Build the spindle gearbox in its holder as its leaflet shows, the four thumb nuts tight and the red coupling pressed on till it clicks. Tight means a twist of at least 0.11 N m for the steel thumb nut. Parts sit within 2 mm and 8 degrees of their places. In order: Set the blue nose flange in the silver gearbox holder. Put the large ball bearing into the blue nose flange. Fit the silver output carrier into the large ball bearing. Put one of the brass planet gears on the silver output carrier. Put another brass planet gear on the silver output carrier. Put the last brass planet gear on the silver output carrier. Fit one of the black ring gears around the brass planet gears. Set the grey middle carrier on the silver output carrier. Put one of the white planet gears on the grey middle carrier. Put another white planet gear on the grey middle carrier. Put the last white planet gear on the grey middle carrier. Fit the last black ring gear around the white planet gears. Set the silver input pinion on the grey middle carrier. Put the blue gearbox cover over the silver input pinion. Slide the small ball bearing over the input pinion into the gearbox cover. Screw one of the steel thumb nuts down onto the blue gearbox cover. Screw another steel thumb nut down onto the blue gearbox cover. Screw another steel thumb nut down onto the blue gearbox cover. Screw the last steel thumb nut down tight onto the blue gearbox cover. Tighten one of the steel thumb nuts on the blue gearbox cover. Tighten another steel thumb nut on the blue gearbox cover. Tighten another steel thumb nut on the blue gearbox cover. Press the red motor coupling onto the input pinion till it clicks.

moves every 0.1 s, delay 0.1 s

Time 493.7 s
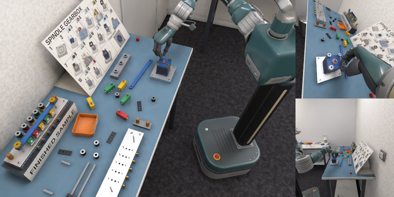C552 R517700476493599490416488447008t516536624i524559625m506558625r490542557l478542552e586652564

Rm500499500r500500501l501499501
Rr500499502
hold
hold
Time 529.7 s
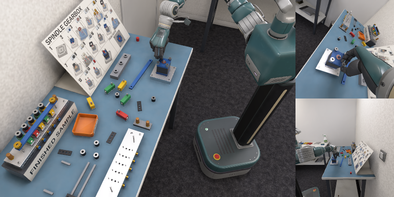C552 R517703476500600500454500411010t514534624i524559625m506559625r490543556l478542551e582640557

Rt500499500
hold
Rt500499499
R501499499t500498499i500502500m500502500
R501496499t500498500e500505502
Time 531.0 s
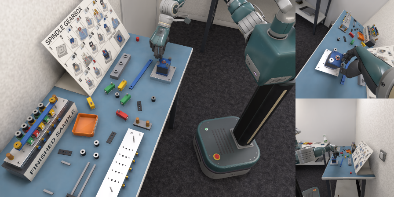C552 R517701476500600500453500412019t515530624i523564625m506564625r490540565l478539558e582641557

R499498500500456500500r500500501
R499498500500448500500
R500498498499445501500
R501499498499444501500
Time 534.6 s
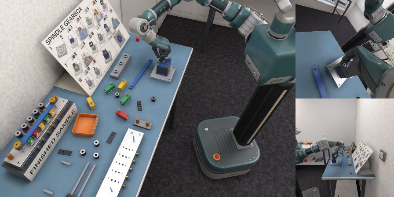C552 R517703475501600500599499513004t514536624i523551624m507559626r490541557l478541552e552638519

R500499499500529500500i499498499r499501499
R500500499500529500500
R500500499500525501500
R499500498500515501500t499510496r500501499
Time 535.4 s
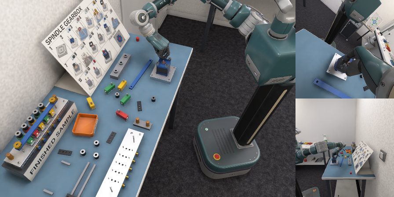C552 R517702476501600500592499461002t517538623i523548623m508561627r490543556l478542551e555639528

Rt500504499i500499500m499494498
Rt500500499i500501500m500501500
Rt500499500i500501500m500501500
Rt500498500i500502500m500501500
Rt500497500i500502500m500500499
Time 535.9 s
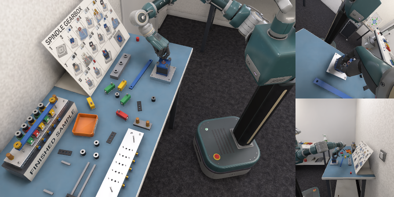C552 R516702476501600500592499461005t517537623i523550624m508564627r490543556l478542551e555639528

Rt500495500i500505500m500502499r500500501
Rt499495501i501513501m499501498r500499502l500499501
Ri501516501m498500498r500498506l501498505
Rt498498501i500516502m498499498r500499504l500499504
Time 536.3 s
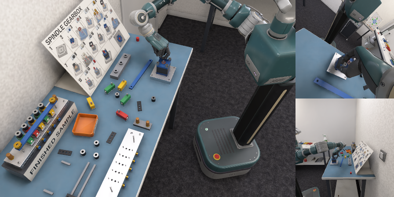C552 R516703476501600500592500461013t517532623i523554623m508566626r490542557l478541551e555639528

Rt499499501i499507501m499499500r500499506l500499503
R501499499500487501500t499499500i500499500r500499505l501499504e495498490
R500499499499471501500i500495500l501499504
R500500497500460500500m500499500r500500502
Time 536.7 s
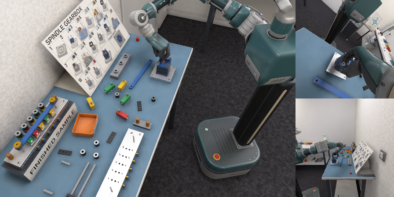C552 R516702475500600500594500466022t515530624i523569625m506565625r490540564l478539556e555639527

R501501498500458500500
R502500499500458500500l500500501e493497479
R503499500500459501500m500498500
R502499499501471500500t500504500i500496500m500495500
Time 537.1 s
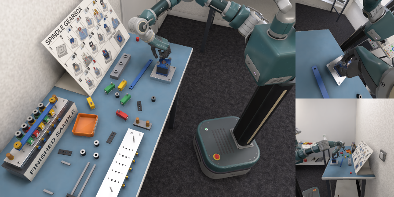C552 R516703475500600499598500521020t515530624i523564625m506564625r490540566l479539559e551638518

R502499499501487500500m500495500
Rt500504500i500496500m500495500
Rt500504500i500496500m500500499
R501500499500500500500i500495500m500501499
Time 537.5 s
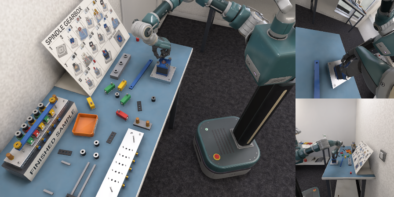C552 R516702475500600500589500546012t515533624i523560625m506561626r490540566l479539560e551637516

Rt500501500i500495500
Rt500503499i500499499m500496499
Rt501508497i499497498m500493498r500500497l500500498
Rt501512496i499496498m500492498l501500497
R501499499500501500500i499495498r500500497
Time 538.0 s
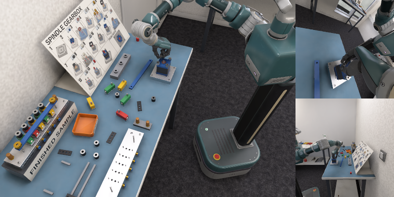C552 R516703475500600500589500546008t515536624i524558625m506560625r490540565l479539559e551637516

R501499499500510500500r500500497l501501497
R500499499500522500500m499493497r500500497
R500499499500529501500r500500497l500500498
R500499499500531501500t501511496i499495498m499491496r500500497l500500498
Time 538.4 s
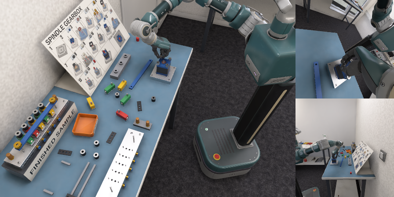C552 R516703475501600500594499533007t515537624i524557625m506561626r490540561l479540555e551638517

R500499498500532500500t501512496i499495498m500489495l500500498
R500499498500532500500t502513495i499494498m500488494r500501498l500501498e506500514
R500500498500532500500t503514495m499486494r500501498l500501498
R500500498500531500500i499496499
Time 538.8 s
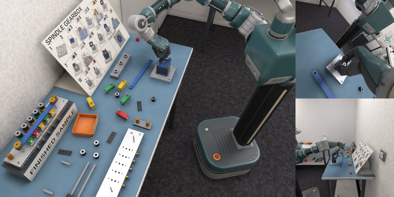C552 R516702475500600500600500491005t514538623i524555624m507562626r490540558l479540553e552639522

R500500499500523500500t505513495i498496499r499501499l500501499
hold
hold
Rt507513496i498494498r500502499
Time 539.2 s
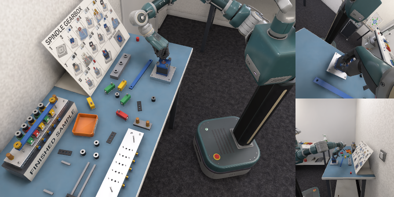C552 R516702475500600500592500461005t512539623i524556625m505562626r490542556l478541551e555639527

hold
Rt504508498i499496499m500492497r500501500
Rt500501500i500499500m500499500r500499500
Rt500499500i500501500m500501500
Rt500499500m500501500r500499500
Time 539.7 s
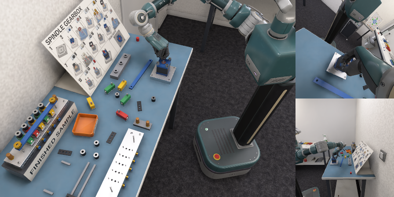C552 R516702475500600500592500461006t512538623i524557625m505562626r490543556l478542551e555639527

Rt500498499i499502499m500501499
Rt500497499i499502499m500502499
Rt500496500i499502500m500503500
Ri499501500
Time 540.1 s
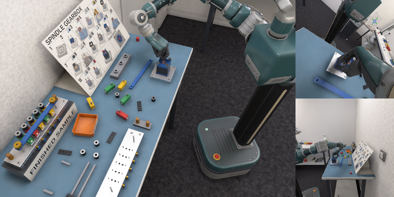C552 R516703475500600500592500461011t512536623i524561625m505564626r490542556l478542551e555639528

Rm499500500
Rm500499500
hold
Ri500497499
hold
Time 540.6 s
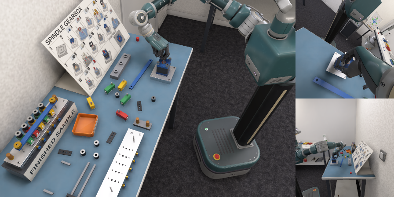C552 R516703475500600500592500461016t512533623i525564625m505565626r490542556l478542551e555639528

hold
R501495499i499496499
R501490499
R501485498500499500500i499496498
R502484498500497500500i499496499
R504486495500489500500t501499500i500502500r500500503l500499503
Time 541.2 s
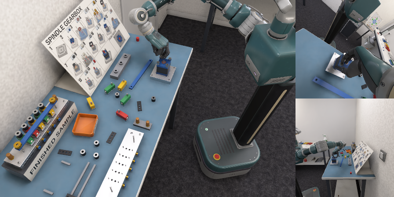C552 R515699475500600500592500462014t512533623i524560624m505565626r490542556l478542551e556638527

R505490492500479500500t502497501i500504501m501499499r500499503
R507494488500468500500t502497501i500504501r500499507l501497504e490495475
R509496485500460500500l501499504
R511498484500454500500l501499504
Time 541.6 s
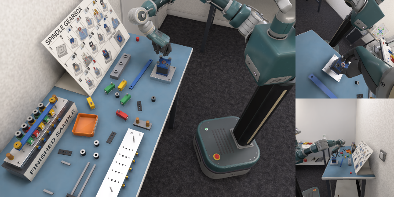C552 R517695472500600499599500487018t514531624i524563625m506564625r490541560l478540554e554636522

R511499483500452501500t501499500r500500502
R510500483500452501500r500500502l500500502e495494475
R510500483500454500500e500486474
R510501485500458500500e503483477
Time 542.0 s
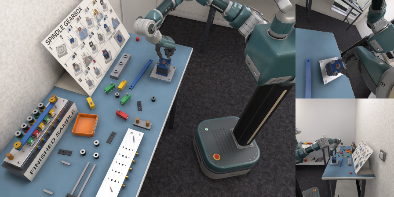C552 R520695466500600499587501549019t515530624i523564625m506564625r490541565l479539558e551633512

R509503487500464500500e503488484
R507506490500471500500
R505509492500478500500e500497492
R504511494500487500500e501495492
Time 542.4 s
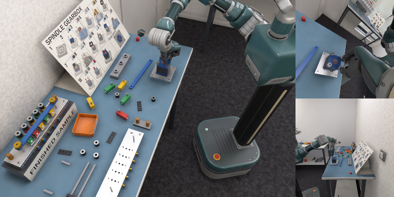C552 R524696460500600500552500586019t515530624i523564625m506564625r490541566l478539559e552628505

R503512497e501496493
R502512499e499501496
R501510500
R501507500
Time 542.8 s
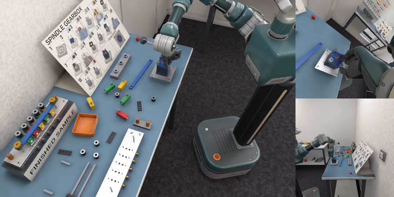C552 R524701459500600500541500591019t515530624i523564625m506564625r490541566l478539559e552627502

R501503499
hold
hold
hold
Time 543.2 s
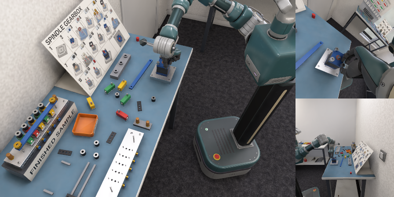C552 R524703459500600500541500591019t515530624i523564625m506564625r490541566l478539559e552628502

R501500499
R501500498t500502500i500498500m500498500
Rt500504500i500496500m500495500
Ri500496500
Rt500503500i500496500m500495500
Rt500503500i500495500m500495500
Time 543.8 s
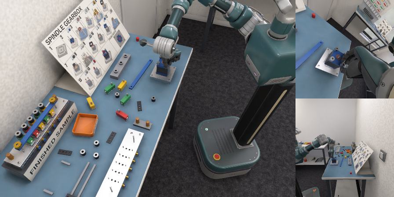C552 R524703459500600500541500591013t515533624i524560625m506560625r490541566l478539559e552628502

Rt500499500i500501500m500495500
Rm500495500
Rt501507498i499495498m500498498
Rt501513497i499492498m500496497r500500497l501500498
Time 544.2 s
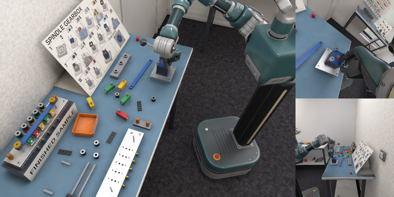C552 R524703459500600500541500591011t515532624i524560626m506556626r490541566l478539559e552628502

Rt501509498i499494499m500498498
R501499499500501501500t501509497i499494498m500497498r500500497l501501497
R501499499500510500500t501510496i499492497m500496498r500500497
R500499499500521500500t501511496l500500498
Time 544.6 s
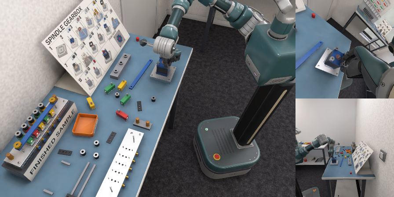C552 R524703459500600500542500591007t515535624i524559626m506555624r490541563l479539557e552628502

R500499499501528500500r500500497l500500498
R500499499501529500500t503512497i498492498l500500498
R500499499500529500500t504514496i498491497m500495498r500501497l500501498
R501499499500529500500t505515495i497490497m499494497l500501498
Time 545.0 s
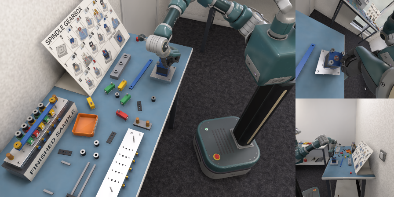C552 R524703459500600500569500573006t513536623i524558625m506555624r490541559l479540554e551630502

R501499499500529500500t506516494i497490496m499492496r500501498l500501498e500502507
R501499498500529500500
R501499498500529500500t507516494r499501499l500501499
R501499498500529500500
